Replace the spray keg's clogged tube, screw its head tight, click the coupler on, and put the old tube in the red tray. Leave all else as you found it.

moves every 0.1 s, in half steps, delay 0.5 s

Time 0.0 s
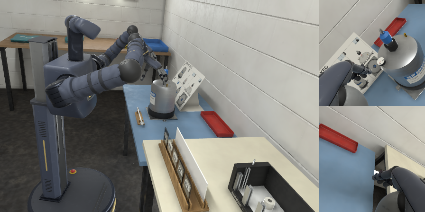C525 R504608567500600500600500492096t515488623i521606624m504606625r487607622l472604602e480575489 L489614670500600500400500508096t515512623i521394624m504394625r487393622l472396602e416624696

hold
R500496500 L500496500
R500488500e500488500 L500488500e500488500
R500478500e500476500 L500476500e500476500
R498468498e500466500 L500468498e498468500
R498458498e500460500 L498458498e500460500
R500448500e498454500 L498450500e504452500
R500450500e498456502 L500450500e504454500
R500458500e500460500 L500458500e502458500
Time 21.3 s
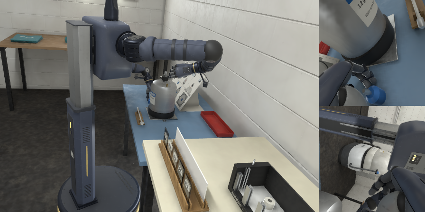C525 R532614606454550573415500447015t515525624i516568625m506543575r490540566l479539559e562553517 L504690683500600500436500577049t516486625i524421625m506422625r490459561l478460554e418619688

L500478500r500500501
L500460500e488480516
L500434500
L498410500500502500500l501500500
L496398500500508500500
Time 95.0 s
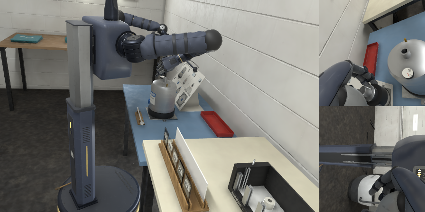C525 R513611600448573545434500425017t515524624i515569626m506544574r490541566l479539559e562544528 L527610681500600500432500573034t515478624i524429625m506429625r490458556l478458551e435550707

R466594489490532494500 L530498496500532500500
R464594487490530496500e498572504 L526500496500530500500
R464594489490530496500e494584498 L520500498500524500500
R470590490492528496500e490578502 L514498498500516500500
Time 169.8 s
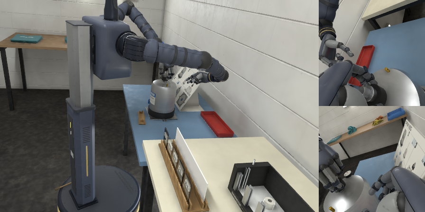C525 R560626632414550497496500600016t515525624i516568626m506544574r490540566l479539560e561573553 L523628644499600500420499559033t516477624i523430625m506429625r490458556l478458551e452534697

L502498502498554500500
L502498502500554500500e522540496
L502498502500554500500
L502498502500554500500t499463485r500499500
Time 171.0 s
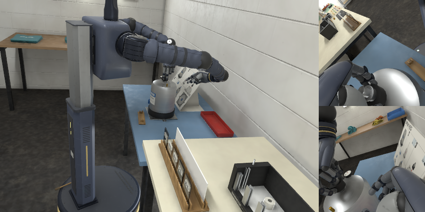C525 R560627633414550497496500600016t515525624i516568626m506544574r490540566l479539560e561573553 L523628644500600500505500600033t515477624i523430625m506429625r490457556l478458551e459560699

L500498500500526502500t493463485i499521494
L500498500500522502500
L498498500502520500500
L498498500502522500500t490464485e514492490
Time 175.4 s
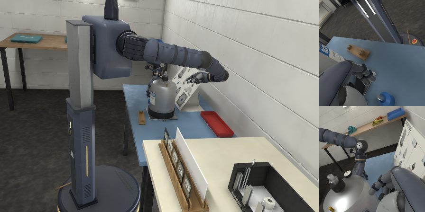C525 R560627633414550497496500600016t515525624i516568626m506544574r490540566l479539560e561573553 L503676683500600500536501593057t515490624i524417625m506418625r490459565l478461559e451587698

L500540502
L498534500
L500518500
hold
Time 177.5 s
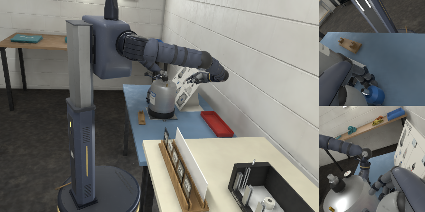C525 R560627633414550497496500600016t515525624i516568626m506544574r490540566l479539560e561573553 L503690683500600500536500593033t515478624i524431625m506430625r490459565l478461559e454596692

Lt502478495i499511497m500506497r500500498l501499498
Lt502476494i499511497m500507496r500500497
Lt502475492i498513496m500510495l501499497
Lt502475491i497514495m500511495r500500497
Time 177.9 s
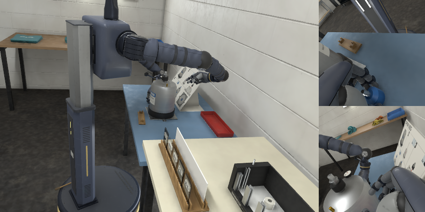C525 R560627633414550497496500600016t515525624i516568626m506544574r490540566l479539560e561573553 L503690683500600500536500593027t515477625i524435626m506435625r490459565l478461559e454596692

Lr500500497l500500498
Ll500500498
L500496500r500500497l500500498e502490504
L500474500
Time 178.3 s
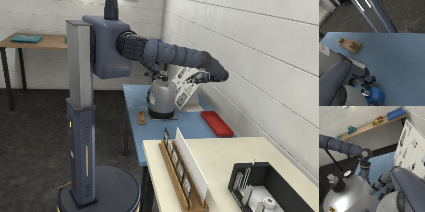C525 R560627633414550497496500600016t515525624i516568626m506544574r490540566l479539560e561573553 L503690683500600500536500593023t515474624i524436626m506435625r490459564l479461558e454596692

L500446500r500499497l500499498
L498422500
L494408498e469440536
L486402496t503474491m500512495r500499499l500499499e465438535
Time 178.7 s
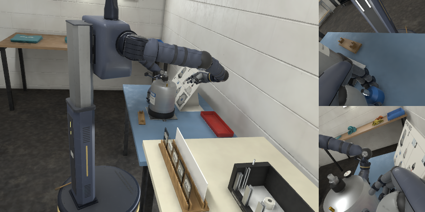C525 R560627633414550497496500600016t515525624i516568626m506544574r490540566l479539560e561573553 L503690683500600500536500593023t515473624i524436625m506435625r490459560l479460555e454596692

L480402494t503470489i498516494m499513494e458440531
L480402492t503467487i498518493m499515493l500499499e458444527
L480404488t504466486i497519493m499516493r499499499e460448521
L484404484e468454514
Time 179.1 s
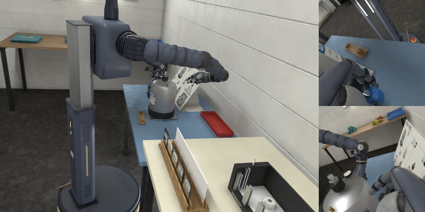C525 R560627633414550497496500600016t515525624i516568626m506544574r490540566l479539560e561573553 L503679683500600500536500593023t515473624i524436625m506435625r490459557l478459552e451589697

L492404478e472452510
L500406472
L507406466
L517412458
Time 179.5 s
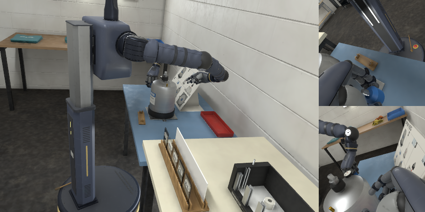C525 R560627633414550497496500600016t515525624i516568626m506544574r490540566l479539560e561573553 L499655682500600500536500593022t514473624i525437625m505436624r490458557l478458551e442575705

L525418452t504469488i497518493m501513494e524462494
L535426445t503473490i497516494m501512495e536462489
L545434441t503476492i498514495m501510496e546470485
L553446435e558478479
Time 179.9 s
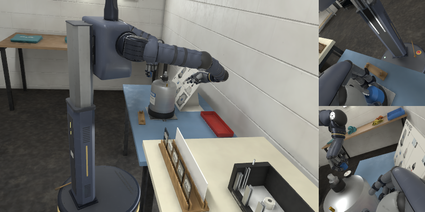C525 R560627633414550497496500600016t515525624i516568626m506544574r490540566l479539560e561573553 L497636677501600500536500593021t515473624i524436625m505436624r489457556l478458551e436565707

L559454435e566478473
L563462435e571484467
L561472437e567486465
L549490449t503474491i497515495m500511495
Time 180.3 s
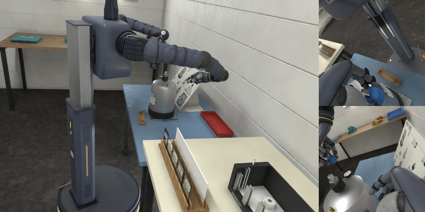C525 R560626633414550497496500600016t515525624i516568626m506544574r490540566l479539560e561573553 L503618667500600500536500593022t514473624i524436625m505436624r489457556l478458551e440557706

L535508463t503476492i497514495m500511496
L518526480
L506532494
L500522502
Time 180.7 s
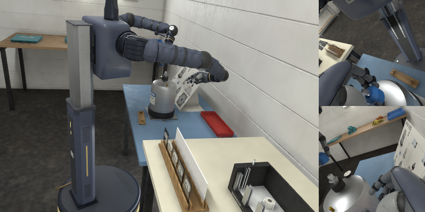C525 R560627633414550497496500600016t515525624i516568626m506544574r490540566l479539560e561573553 L517607651500600500536500593022t515473624i525437625m506435625r489457556l478458551e455552700

hold
hold
hold
L500502498
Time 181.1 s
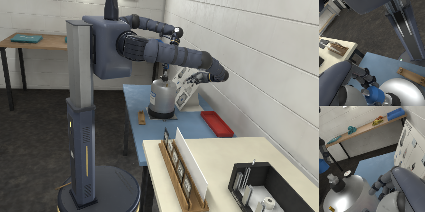C525 R560627632414550497496500600016t515525624i516568626m506544574r490540566l479539560e561573553 L523609643500600500536500593022t515473624i525437625m506435625r489457556l478458551e464553695

L498506496
L498510496
L498510496
L498510498
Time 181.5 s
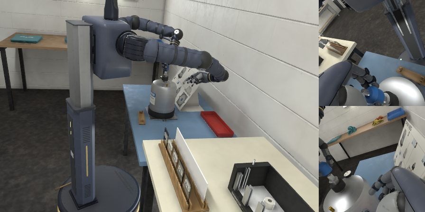C525 R560627633414550497496500600016t515525624i516568626m506544574r490540566l479539560e561573553 L523611644500600500536500593022t515473624i525437625m506435625r489457556l478458551e464555695

L498510500
L500510500t504476492
L500510500e504500498
L500516500t505473490i497516494m500513494e502496498
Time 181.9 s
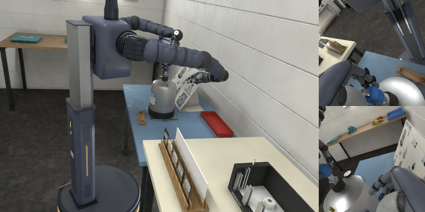C525 R560627633414550497496500600016t515525624i516568626m506544574r490540566l479539560e561573553 L523613643500600500536500593022t515473624i525437625m506435625r489457556l478458551e464555695

L500500500t505468488i496518493m500515493e500500500
Li496519493e498508502
hold
Lt504467487
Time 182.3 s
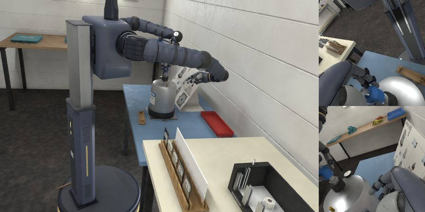C525 R560626633414550497496500600016t515525624i516568626m506544574r490540566l479539560e561573553 L523614643500600500536500593022t515473624i525436625m506435625r489457556l478458551e464556695

hold
hold
L504504502t504466486m499515493
L504506502
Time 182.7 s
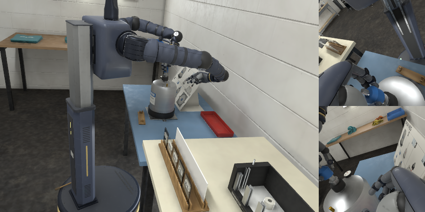C525 R560627633414550497496500600016t515525624i516568626m506544574r490540566l479539560e561573553 L523614643500600500536500593022t516473624i524436625m506436624r489457556l478458551e464556695

L502506504i497520492
L500506504
L498506504
L496506502
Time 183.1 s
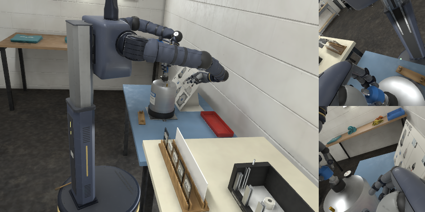C525 R560627632414550497496500600016t515525624i516568626m506544574r490540566l479539560e561573553 L523614643500600500536500593022t516473624i524436625m506435624r489457556l478458551e464556695

L496506500
L498504498
hold
L500506496
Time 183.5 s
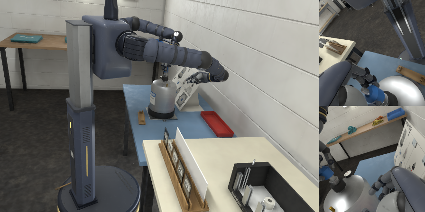C525 R560626632414550497496500600016t515525624i516568626m506544574r490540566l479539560e561573553 L523614643500600500536500593021t516472624i526437625m506436624r489457556l478458551e464556695

L502506496
L504504498
L504504500
L504506502
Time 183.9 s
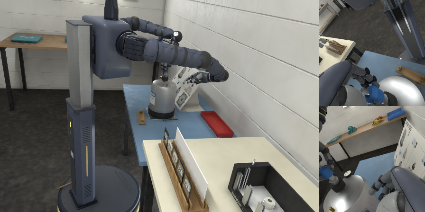C525 R560627633414550497496500600016t515525624i516568626m506544574r490540566l479539560e561573553 L523614643500600500536500593021t515472624i526437625m506436624r489457556l478458551e464556695

L502506502
L500504500
hold
L500506500
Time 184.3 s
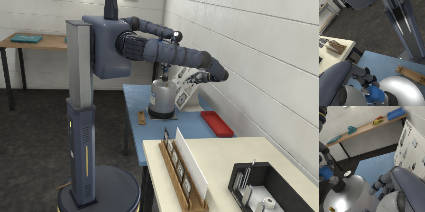C525 R560626633414550497496500600016t515525624i516568626m506544574r490540566l479539560e561573553 L523614643500600500536500593021t515473624i526437625m506436624r489457556l478458551e464556695

Li495521492
hold
hold
L504504502
L506504502
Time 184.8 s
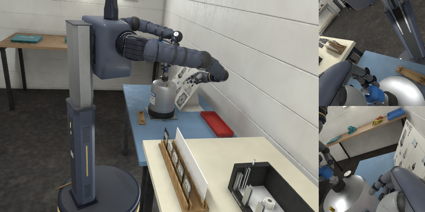C525 R560627633414550497496500600016t515525624i516568626m506544574r490540566l479539560e561573553 L523614643500600500536500593021t515472624i526437625m506436624r489457556l478458551e464557695

L504506504
L500504504
L496502502
L494500502t504474491i495518493m500512495
L494498500t504477492i495516494m500510496
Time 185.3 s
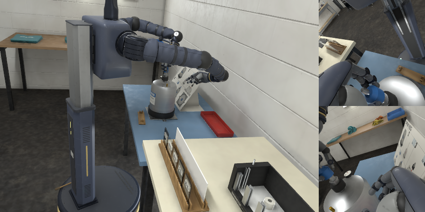C525 R560626632414550497496500600016t515525624i516568626m506544574r490540566l479539560e561573553 L523614643500600500536500593021t516472624i526437625m506436624r489457556l478458551e465557695

L494498498t505475492i495517494m500511496
L494498496t505471489i496518493m500512495
L496498494t505467487i497520492m500514494
L498500494t505464485
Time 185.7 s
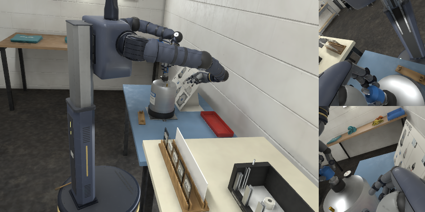C525 R560627633414550497496500600016t515525624i516568626m506544574r490540566l479539560e561573553 L523615644500600500536500593021t515473624i526437625m506436624r489457556l478458551e464557695

L498500492
L500498492t504465486
L502498492
L504498494
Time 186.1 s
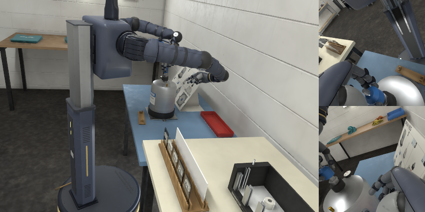C525 R560627633414550497496500600016t515525624i516568626m506544574r490540566l479539560e561573553 L523615643500600500536500593022t516474624i523437625m506436624r489457556l478458551e464557695

L504498496
L504498500500500500500t502464485i496520492m500512495
L502498502
L500498500
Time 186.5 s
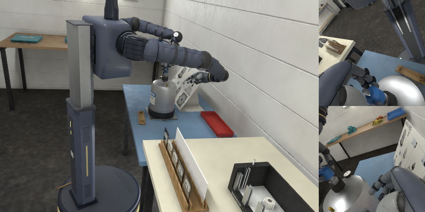C525 R560627633414550497496500600016t515525624i516568626m506544574r490540566l479539560e561573553 L523615643500600500536500593022t517474624i524437625m506437624r489457556l478458551e464557695

L496498498
hold
Lt501465486
hold
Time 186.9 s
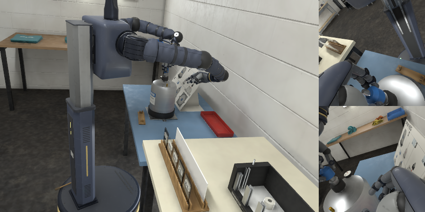C525 R560627633414550497496500600016t515525624i516568626m506544574r490540566l479539560e561573553 L524615643500600500536500593022t518474624i524437625m506437624r489457556l478458551e465557694

hold
L500502498
L500508498
L498512498
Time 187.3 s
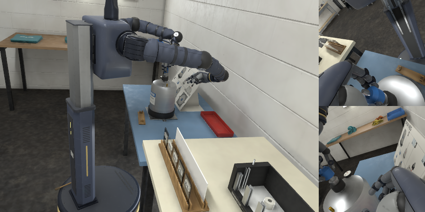C525 R560627633414550497496500600016t515525624i516568626m506544574r490540566l479539560e561573553 L523615643500600500536500593022t517474624i523437625m506436624r489457556l478458551e464557695

L498512498
L500512498e502496498
L500512498e502496498
L500510498e500504500
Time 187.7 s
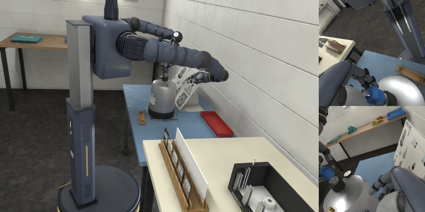C525 R560627633414550497496500600016t515525624i516568626m506544574r490540566l479539560e561573553 L523615643500600500536500593022t516474624i523437625m506436625r489457556l478458551e464557695

L498510498
L500500500
L500498498
L500500498
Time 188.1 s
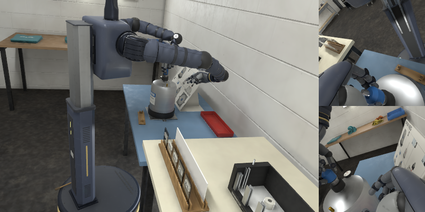C525 R560627633414550497496500600016t515525624i516568626m506544574r490540566l479539560e561573553 L523618643500600500536500593022t515474624i523437625m506436625r489457556l478458551e465558695

hold
hold
hold
L500504498
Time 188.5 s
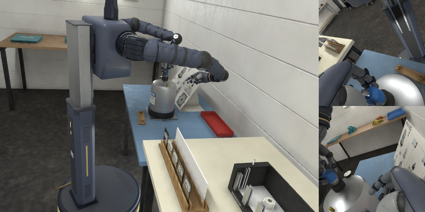C525 R560627633414550497496500600016t515525624i516568626m506544574r490540566l479539560e561573553 L523618643500600500536500593022t515474624i523437625m506436625r489457556l478458551e465558695

L500510498
L500514498
L500520498
L500524498
L500528498t504464486i498517494m499514494
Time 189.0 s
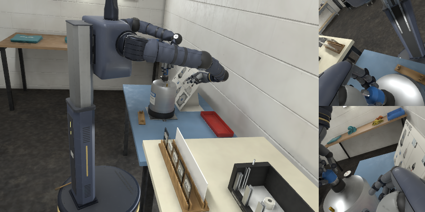C525 R560627633414550497496500600016t515525624i516568626m506544574r490540566l479539560e561573553 L523618643500600500536500593022t515474624i523437625m506436625r489457556l478458551e465558695

L500528500
hold
hold
L498514498
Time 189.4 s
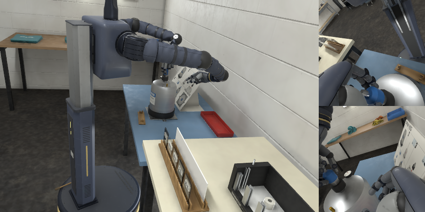C525 R560626632414551497496500600016t515525624i516568626m506544574r490540566l479539560e561573553 L523619643501600500536500593022t515474624i523438625m506437624r489457556l478458551e465559695

L500504498
L500500498
L498496498
L498496498
